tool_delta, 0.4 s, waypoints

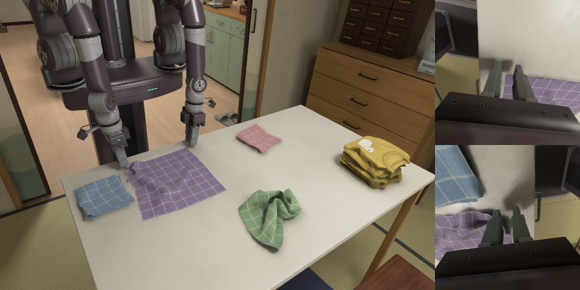R -299 610 800, 11 99 2, -54 5 84, 20. L -76 612 945, -8 99 -12, 54 -5 -84, 23. Base. Camera 1420, 2 56 83, 100 -4 0

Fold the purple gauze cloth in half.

R490484433498500500506 L488518434501500500506
